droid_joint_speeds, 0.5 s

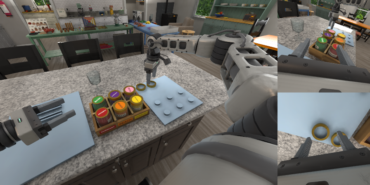R joints 94 59 -101 74 -86 84 -12, 500 -415 66, 0 0 -100, -45 89 0, 74. L joints 62 53 -80 108 -25 19 -87, 456 23 139, 26 -96 -14, -96 -26 0, 77. Torso joints 353. Base. Head -35 42. Camera 109 -48 424, 61 -43 -66, -58 -82 0

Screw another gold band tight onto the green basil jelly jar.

[-0.03, -0.02, 0.00, -0.10, 0.01, -0.01, -0.15, 0.33, 0.00, 0.00, 0.00, 0.00, 0.00, 0.00, 0.00, 0.30, 0.000, 0.000, 0.000, 0.000, 0.00, 0.00]
